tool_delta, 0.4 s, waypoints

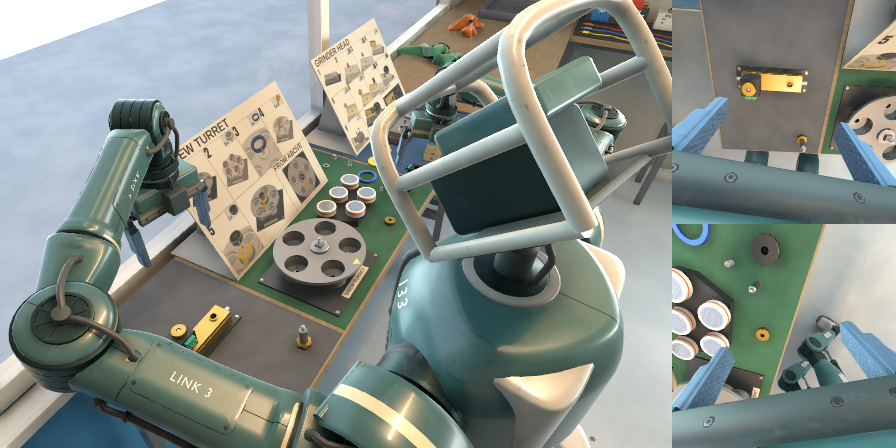R 212 621 935, -16 98 -8, 99 16 -1, 110. L -260 513 555, 0 100 0, 61 0 79, 110. Base. Camera 761, 0 66 75, 100 0 0

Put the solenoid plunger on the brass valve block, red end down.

R535455568483509523500 L500500500 B500500500
